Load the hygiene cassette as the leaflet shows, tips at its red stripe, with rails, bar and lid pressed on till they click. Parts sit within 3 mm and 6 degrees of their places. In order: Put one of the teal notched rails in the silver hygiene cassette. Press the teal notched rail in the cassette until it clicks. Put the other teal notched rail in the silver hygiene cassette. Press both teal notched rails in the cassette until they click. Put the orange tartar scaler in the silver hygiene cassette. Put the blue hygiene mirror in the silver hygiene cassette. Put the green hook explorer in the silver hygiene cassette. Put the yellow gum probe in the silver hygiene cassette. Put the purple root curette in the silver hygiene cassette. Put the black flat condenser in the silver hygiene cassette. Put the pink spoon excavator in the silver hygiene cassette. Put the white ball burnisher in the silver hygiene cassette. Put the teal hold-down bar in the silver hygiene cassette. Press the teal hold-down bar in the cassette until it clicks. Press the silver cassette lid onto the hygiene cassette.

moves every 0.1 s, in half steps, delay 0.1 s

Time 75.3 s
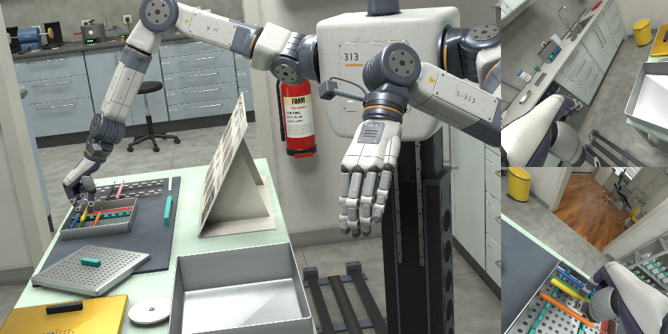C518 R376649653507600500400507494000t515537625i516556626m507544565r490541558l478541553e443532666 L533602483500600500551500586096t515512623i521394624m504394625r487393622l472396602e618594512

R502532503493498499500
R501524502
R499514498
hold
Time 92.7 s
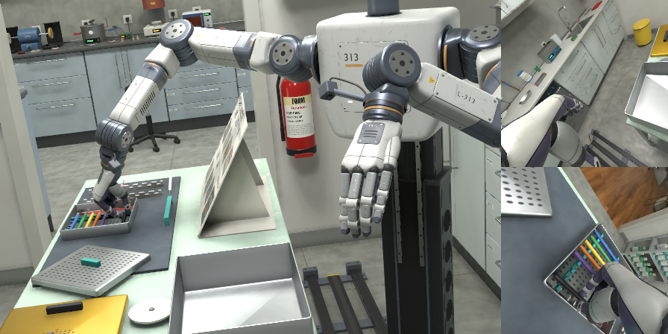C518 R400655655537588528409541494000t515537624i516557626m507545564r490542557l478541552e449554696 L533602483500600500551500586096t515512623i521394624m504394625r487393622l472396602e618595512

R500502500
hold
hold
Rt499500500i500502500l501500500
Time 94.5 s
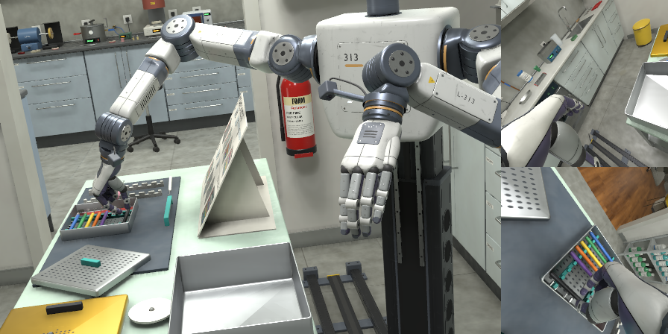C518 R400649656536589528408539494001t516537624i516562626m507545564r490542557l479541552e450551697 L533602483500600500551500586096t515512623i521394624m504394625r487393622l472396602e618595512

R481486586487502518500i501502500
R479498601485502522500t499500500i501502500
R478500604484504525500i501502500
R477500602484504525500i501502500e534474524
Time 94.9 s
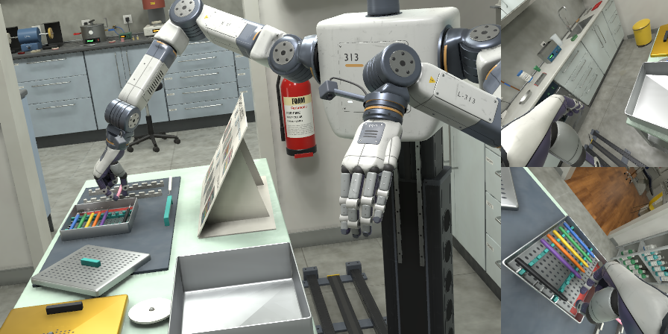C518 R395646674524595519404526492003t515537624i517564626m507545564r490542557l479541552e457539701 L533602483500600500551500586096t515512623i521394624m504394625r487393622l472396602e618595512

R477500602486502524500i501501500
R477500602486502524500i501500500
R477500602486504524500
R478502597485504522500i501499500
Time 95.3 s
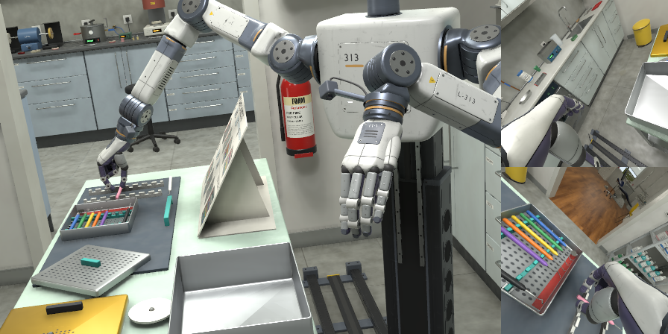C518 R390647695507599508401508492003t515537624i518566626m507544564r490542557l479541552e463535706 L533602483500600500551500586096t515512623i521394624m504394625r487393622l472396602e618595512

R481504586488502520500
R485510563493502516500i501500500
R489516538494502510500i501500500
R494512517
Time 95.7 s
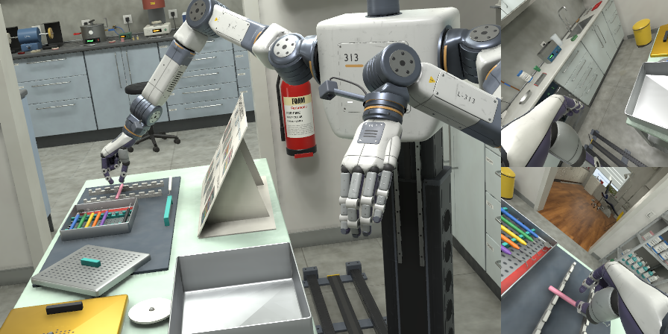C518 R386648711494600500400494494003t515537624i519565626m507544564r490542557l479541552e468540712 L533602483500600500551500586096t515512623i521394624m504394625r487393622l472396602e618595512

Ri501500500
R500500500
Ri501500500
R501502502t500496501i496498500m499499510r500498509l500498507
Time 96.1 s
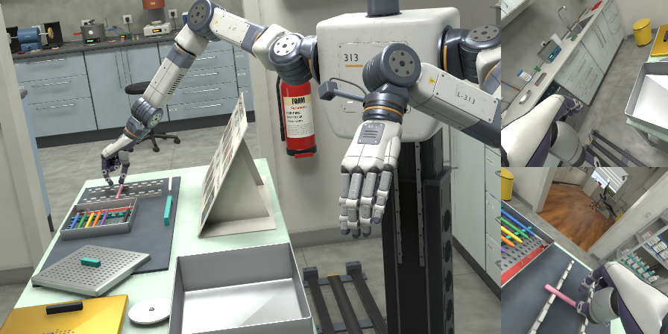C518 R386649712493600499400493494003t515537624i520565626m507544564r490542557l479541552e468543713 L533602483500600500551500586096t515512623i521394624m504394625r487393622l472396602e618595512

R502514499t500496500i495497499
R503526496501498502500i495496499
R501532497i499497500r500500502
R500530500i499498500
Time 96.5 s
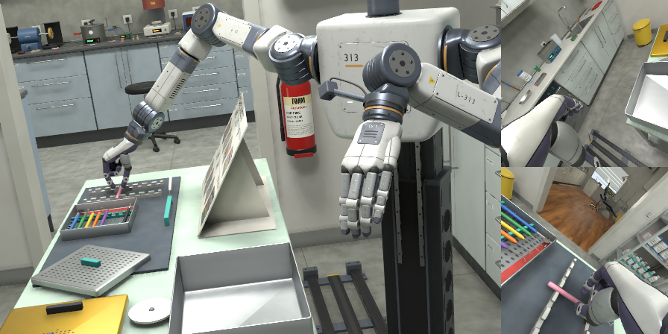C518 R386653712493600500400493494004t515533624i516562625m506543574r490540566l478539559e470547716 L533602483500600500551500586096t515512623i521394624m504394625r487393622l472396602e618595512

R500520500i500499500
hold
hold
hold
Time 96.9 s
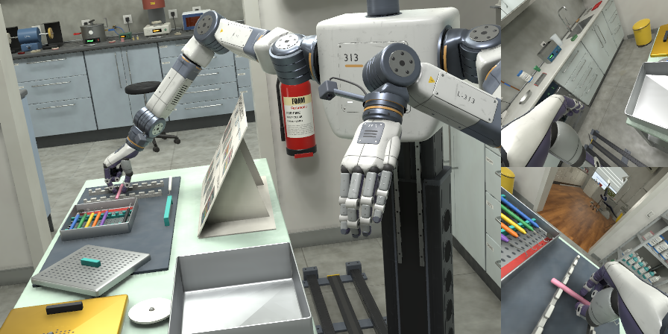C518 R386656712493600500400493494004t515533624i516560625m506543574r490540566l478539559e471552718 L533602483500600500551500586096t515512623i521394624m504394625r487393622l472396602e618595512

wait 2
Rt500504500i500496500
hold
Ri500495500
hold
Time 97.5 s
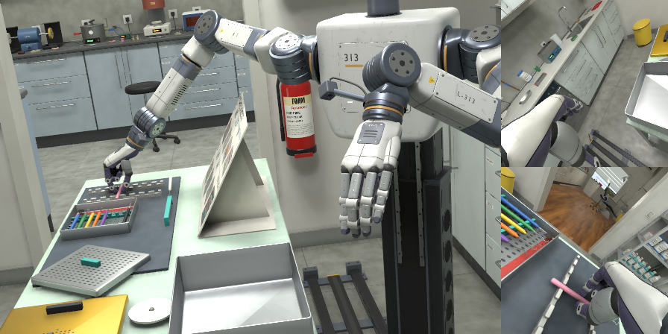C518 R386656712493600500400493494002t515534624i516559625m506543574r490540566l478539559e471552718 L533602483500600500551500586096t515512623i521394624m504394625r487393622l472396602e618595512

Rt501503499i501496499r500500499
Rt501507498i501493497m500500497r500500497l501500498
hold
Rt501508498i501493498m500500497r500500497l501501497
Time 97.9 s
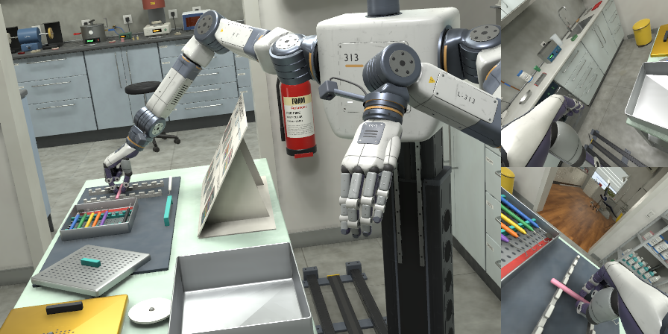C518 R386656712493600500400493494000t515536624i516557626m506543574r490540566l478539559e471552718 L533602483500600500551500586096t515512623i521394624m504394625r487393622l472396602e618595512

R500490500m500500497r500500497
R500472500m500500497l501500498
R502458487m500500497r500500497l500500498
R505454463
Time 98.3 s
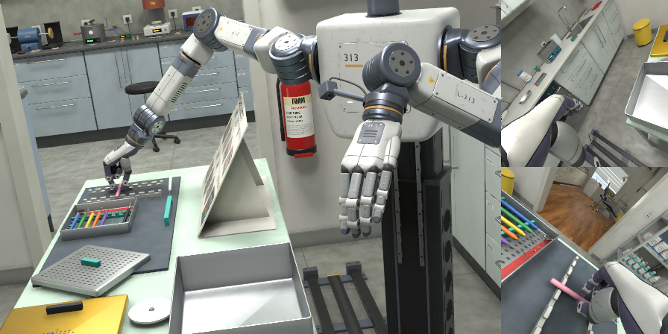C518 R386654712493600500400493494000t515536624i516556626m506544569r490540562l479540556e471549717 L533602483500600500551500586096t515512623i521394624m504394625r487393622l472396602e618595512

R508464432m500500497r500501497l500501498
R510482407499500503500e538544536
R509496392e521558525
R507500386500500504500m500501498r500501499l500501499e504554511
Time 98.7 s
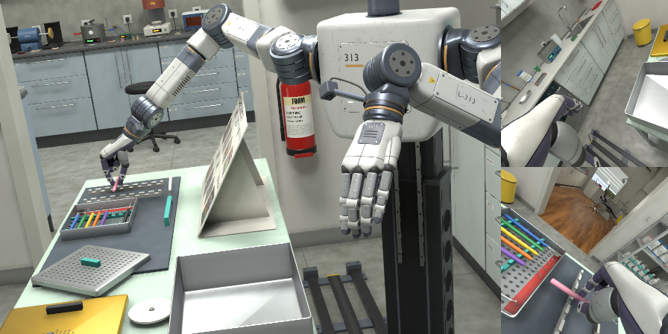C518 R387646699492600500401492494000t515536624i516556626m506544566r490541559l479540553e477550722 L533602483500600500551500586096t515512623i521394624m504394625r487393622l472396602e618595512

R508500383500500504500
R509500385500500504500
R511500388499500503500
R511500393499500503500
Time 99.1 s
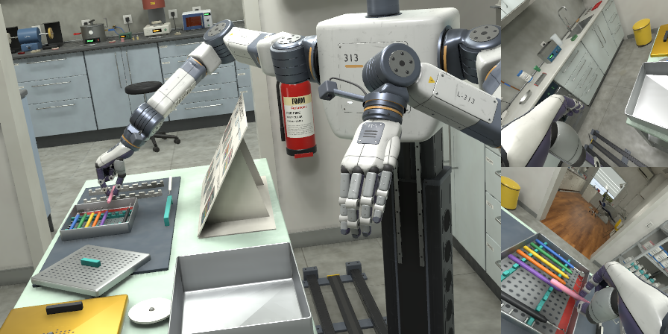C518 R389646675489599500401489494000t515536624i516556626m506545565r490541558l478541552e475561722 L533602483500600500551500586096t515512623i521394624m504394625r487393622l472396602e618595512

R508506411499500503500
R505514435499500503500
R504514466
R502508487
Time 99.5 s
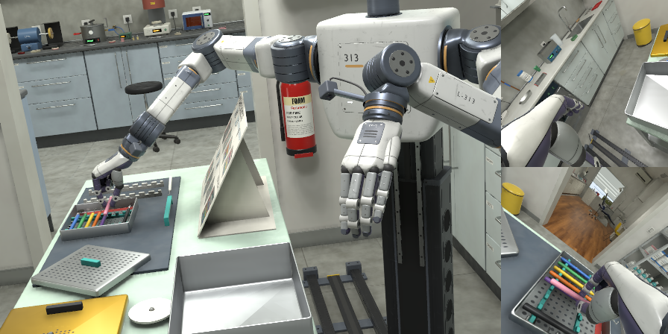C518 R391647656486599499401486494000t515536624i516556626m506545565r490541558l478541552e467565717 L533602483500600500551500586096t515512623i521394624m504394625r487393622l472396602e618595512

hold
R501500502
hold
hold
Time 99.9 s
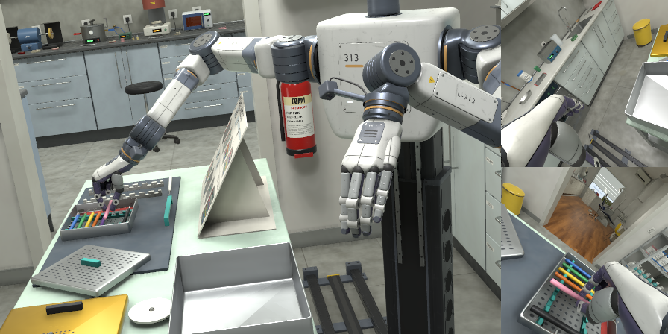C518 R391648654486599499401486494000t515536624i516556626m506545565r490541558l478541552e466566716 L533602483500600500551500586096t515512623i521394624m504394625r487393622l472396602e618595512

R501516502500504500500
R501532502500506500500
R501534502
R502528499
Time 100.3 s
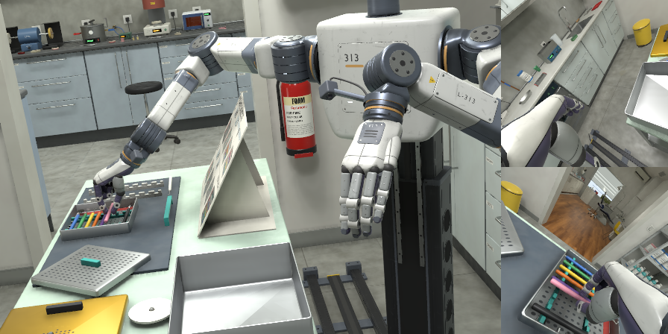C518 R391652654486599500401486497000t515536624i516556626m506545565r490541558l478541552e464566715 L533602483500600500551500586096t515512623i521394624m504394625r487393622l472396602e618595512

R502516499
hold
hold
hold
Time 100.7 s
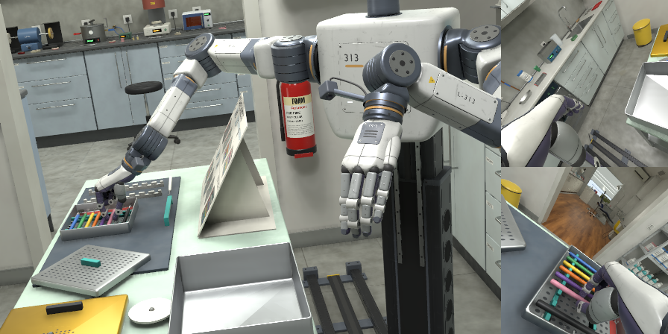C518 R391655654486599500401486497000t515536624i516556626m506545565r490541558l478541552e463567713 L533602483500600500551500586096t515512623i521394624m504394625r487393622l472396602e618595512

Rt500506498i501495498r500501499
Rt500502499i500498499r500501500
Rt500499500i500501500r500499500
Rt500497500i499503500r500499500
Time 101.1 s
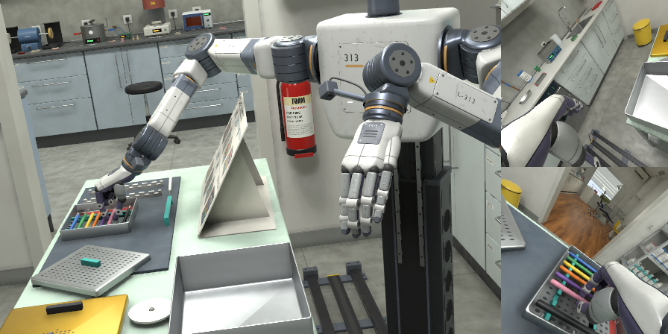C518 R391655654486599500401486497000t515536624i516556625m506545565r490542557l478541552e463567713 L533602483500600500551500586096t515512623i521394624m504394625r487393622l472396602e618595512

Rt500497500i499504500
hold
Rt500499500
R498502501i499504501
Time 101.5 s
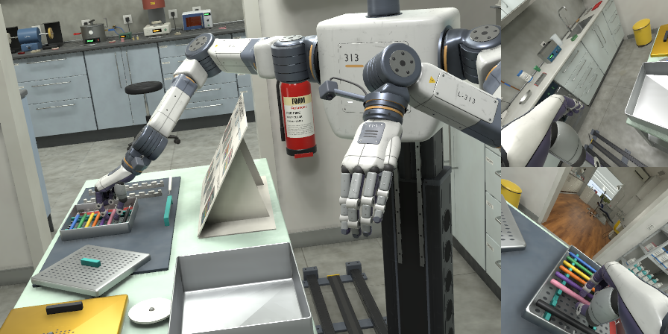C518 R392655654486599500401486497004t515533624i516557625m506545565r490541558l478541552e463567713 L533602483500600500551500586096t515512623i521394624m504394625r487393622l472396602e618595512

R498500501
R498486501i499505501e507502505
R498468501i499505501e514502513
R500458500m500500501r500500501
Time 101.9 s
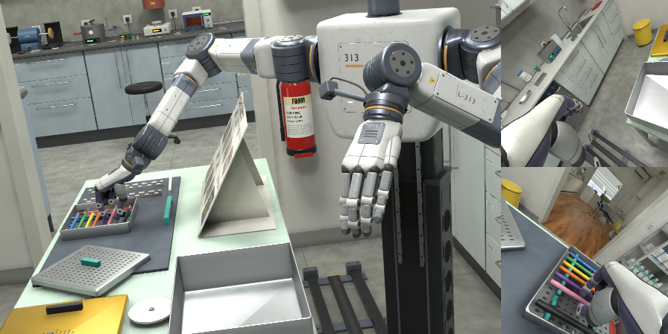C518 R391654654486599500401486497005t515532624i516559625m506545565r490541558l478541552e463567714 L533602483500600500551500586096t515512623i521394624m504394625r487393622l472396602e618595512

R502458499i500501500m500498504r500499503l500499503
R500472500i500499500m500499503r500499506
Rm500498505l500500503
Rm500498504r500500504l501499504
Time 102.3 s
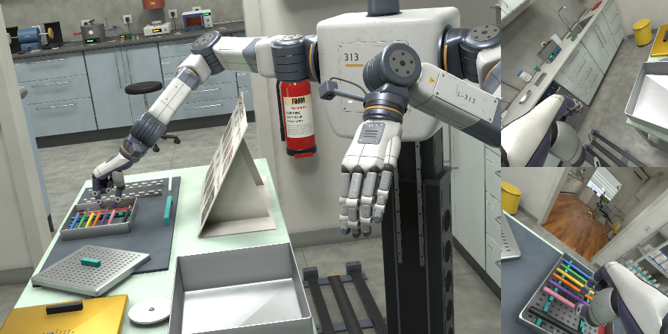C518 R391647654486599500401486497006t515532624i515562626m506544567r490540560l478541554e467566716 L533602483500600500551500586096t515512623i521394624m504394625r487393622l472396602e618595512

Rm500499504
Rm500501502r500500502l500500501
Rt500496501i499506501
Rt500483502i499521502m500501501
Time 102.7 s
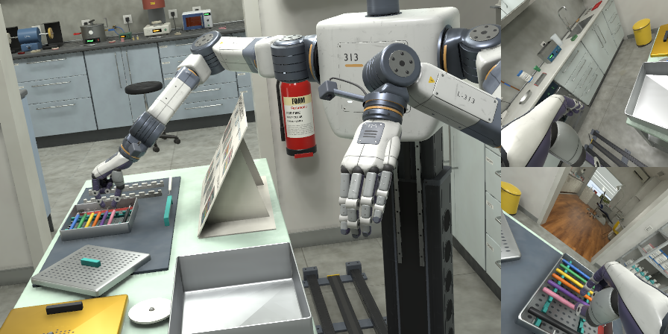C518 R391646654486599500401486497005t515532624i515561626m506542572r490540565l479540558e467566717 L533602483500600500551500586096t515512623i521394624m504394625r487393622l472396602e618595512

Rt500467501i498535500m500501502l500500501
Rt500462498i499534498m500500502
Rt500471497i501525496
hold
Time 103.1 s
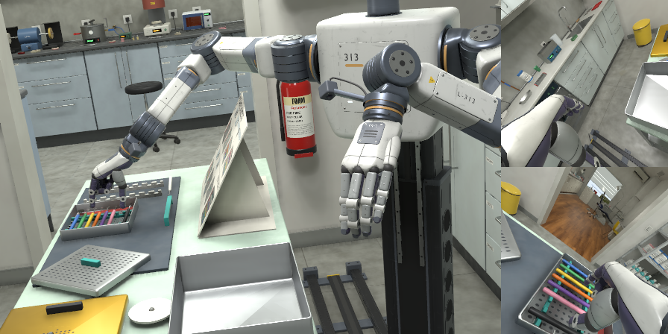C518 R391646654486599500401486497050t515503626i514594627m506544574r490540566l478540558e467566716 L533602483500600500551500586096t515512623i521394624m504394625r487393622l472396602e618595512

Rl501499501
hold
R502500503t500509501i500494501
R509500520t501516500i500489501
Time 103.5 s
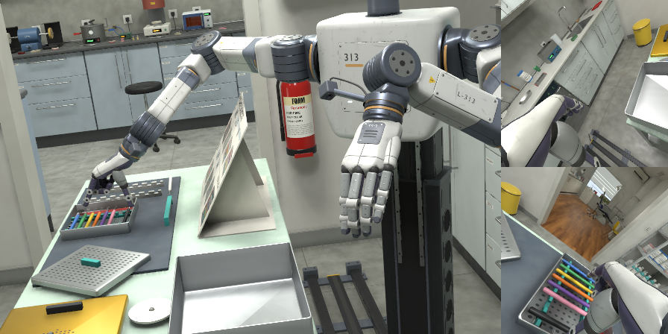C518 R391646654486599500401486497071t515488623i515605624m506543574r490540566l479539559e467566716 L533602483500600500551500586096t515512623i521394624m504394625r487393622l472396602e618595512

R518500540501500497500t501515498i500487501
R530500566500500496500t500512492i500487493
R537502587500498496500t500512485i500487487e567478543
R544502599500496496500t501510485i501488483e575476540
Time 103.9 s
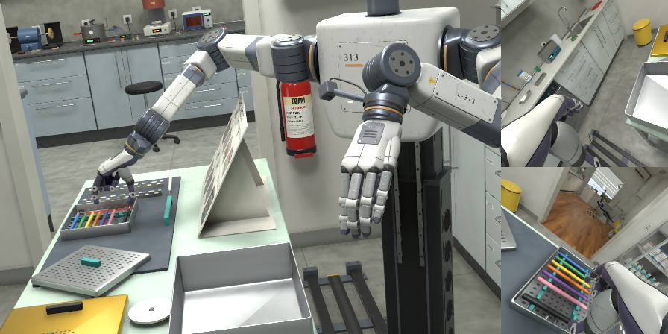C518 R394646660488599500401488497049t516504623i515593625m506543574r490540566l479539559e473564721 L533602483500600500551500586096t515512623i521394624m504394625r487393622l472396602e618595512

R547502604501496493500t501512490i501490489e578464537
R544500604501498493500t501515496i501490495
R544500604499498494500t501513499i501490499
R544502604499498494500i501489500
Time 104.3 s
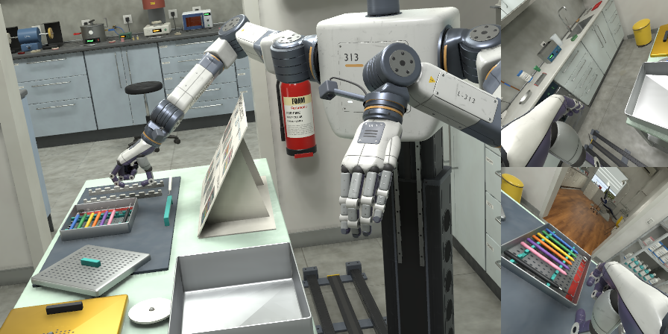C518 R404647684492600500400492495023t516521607i516575608m506543574r490540566l479539559e488557729 L533602483500600500551500586096t515512623i521394624m504394625r487393622l472396602e618595512

R545502605501498493500i501495500
R544502604501498493500t500502500i500495500
R546504603501498493500t499494499i500497499
R541514594500498496500t500500498i502491497m500500498r500501498l500500498
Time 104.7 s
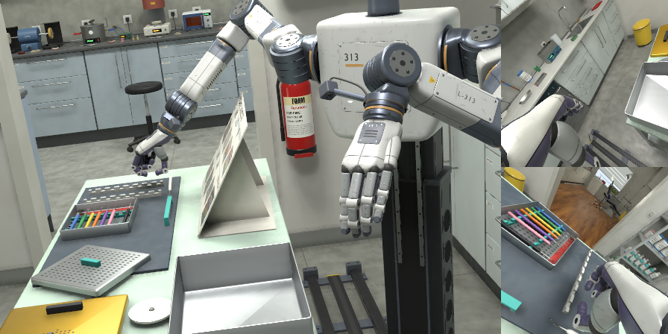C518 R413647703496600500400496493010t517529607i517566608m506543574r490540566l479539559e497544729 L533602483500600500551500586096t515512623i521394624m504394625r487393622l472396602e618595512

R534526582500498496500t500500499i500499499m500501500r500500501l500500501
R521538550t501507498i501495498m500500499r500500499l500500499
R509542520t500502501i499504502m500500501r500500501l500500501
R501528502
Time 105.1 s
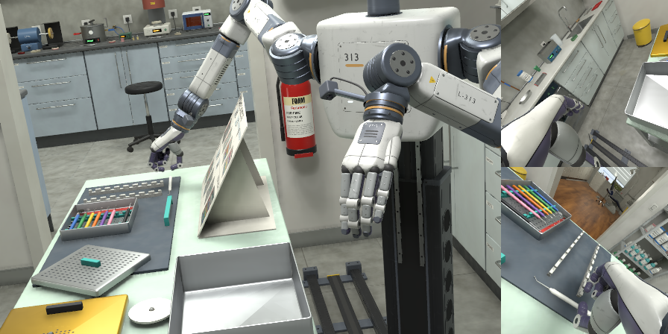C518 R421651722500600500400500492008t517529606i518561606m506544573r490540565l479539559e497540728 L533602483500600500551500586096t515512623i521394624m504394625r487393622l472396602e618595512

hold
hold
hold
R500504488502498499500
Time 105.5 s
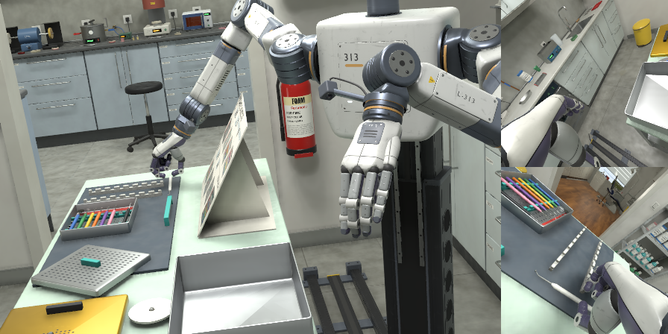C518 R422655723500600500400500492008t517530606i518564608m506543574r490540566l479539559e497544729 L533602483500600500551500586096t515512623i521394624m504394625r487393622l472396602e618595512

R502510478
R502520483500498500500
R502526495
R500528500
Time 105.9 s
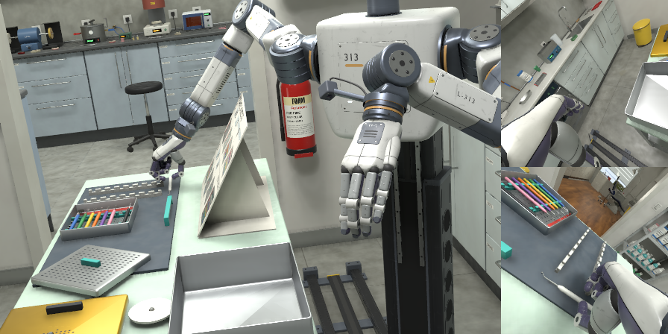C518 R422658720500600500400500490008t517530607i518564608m506543574r490540566l479539559e498547730 L533602483500600500551500586096t515512623i521394624m504394625r487393622l472396602e618595512

R499524498
R499514498
R500504500
hold
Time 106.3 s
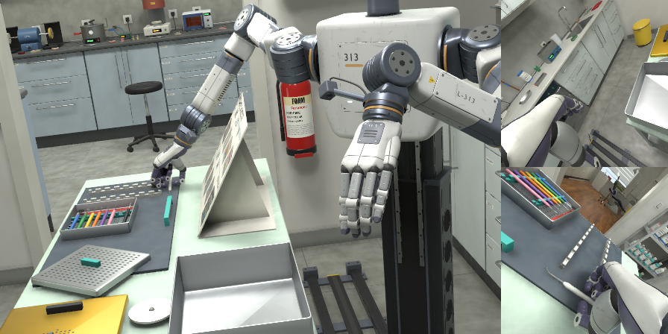C518 R422662720500600500400500490008t517530607i518564608m506543574r490540566l479539559e498552731 L533602483500600500551500586096t515512623i521394624m504394625r487393622l472396602e618595512

Rm500500501
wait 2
R500502500t500505500i500495500
R500504500
Ri501494500
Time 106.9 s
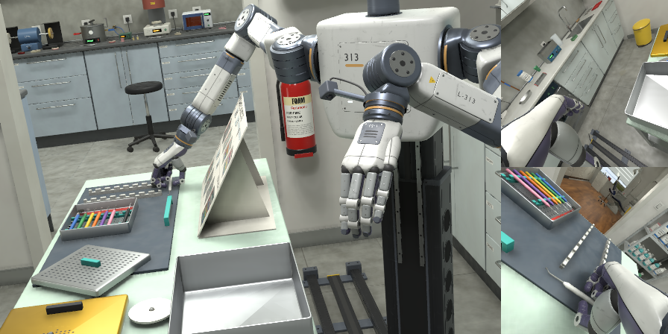C518 R422662720500600500400500490005t517532607i518562608m506543574r490540566l479539559e499552731 L533602483500600500551500586096t515512623i521394624m504394625r487393622l472396602e618595512

Ri501494500
Ri501494500
Rt500497500i500497500
Rt501499498i500498498m500500499
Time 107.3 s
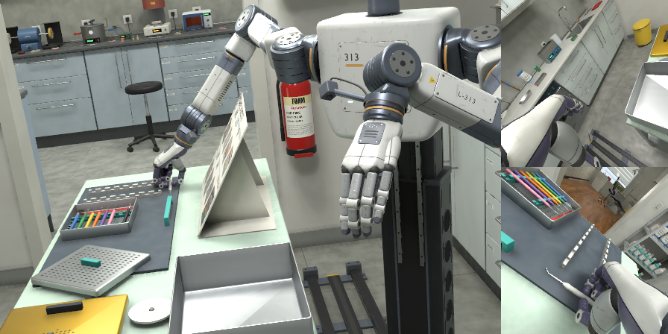C518 R422662720500600500400500490000t517535607i519555609m506543574r490540566l479539559e499552731 L533602483500600500551500586096t515512623i521394624m504394625r487393622l472396602e618595512

Rt501502497i501498497m500500497r500500497l500500497
Rt501503499i501498498
Rt500503500i500497499m500500497l501500497
R501502502m500500497r500500497l501501498
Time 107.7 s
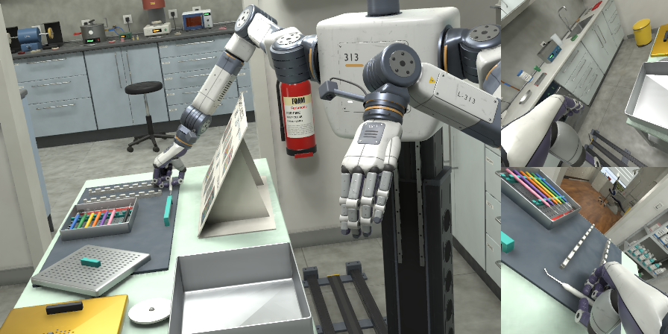C518 R422662720500600500400500490000t518535605i519555607m506544572r490540563l479539557e499552731 L533602483500600500551500586096t515512623i521394624m504394625r487393622l472396602e618595512

R501494502t500503499i500496499m500500497l501501498
R501486502m500500497r500500497l500500498
R500476500m500500497r500500497l500500498
R500472500t500502499i501497498m500500497r499501498
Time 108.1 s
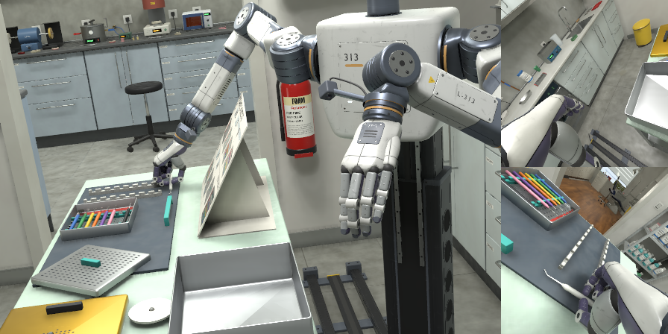C518 R422661720500600500400500490000t518535606i519554608m506544569r491540560l479540554e499551731 L533602483500600500551500586096t515512623i521394624m504394625r487393622l472396602e618595512

R500468500m500500499l500501500
R499468498r499501501l500500501
R499480498m500500501
hold
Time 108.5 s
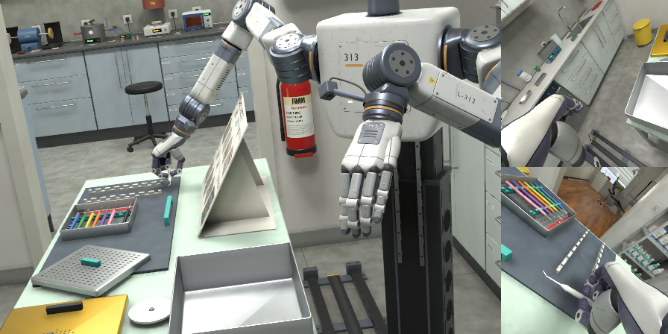C518 R422654720500600500400500490000t518535606i519554608m507544567r490541559l478540554e498544729 L533602483500600500551500586096t515512623i521394624m504394625r487393622l472396602e618595512

hold
hold
R499480498500496500500
R499464494500492500500
R495466487500480500500
